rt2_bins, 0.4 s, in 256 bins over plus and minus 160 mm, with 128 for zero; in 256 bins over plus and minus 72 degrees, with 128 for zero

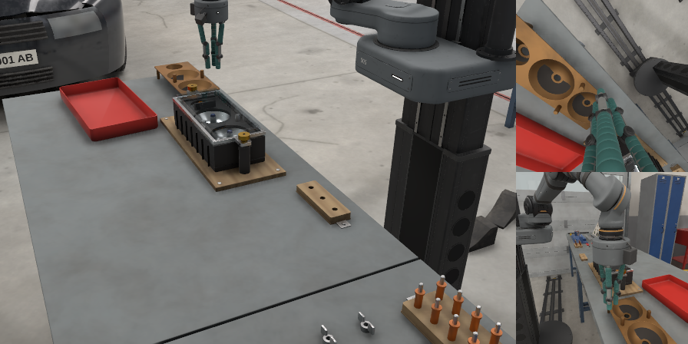R 338 -564 101, 0 -1 -100, -100 -1 0, 21. Base. Camera 946 1074 667, -37 -80 -48, -91 42 0

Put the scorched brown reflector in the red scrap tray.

0 144 100 123 128 128 128 209 128 128 128
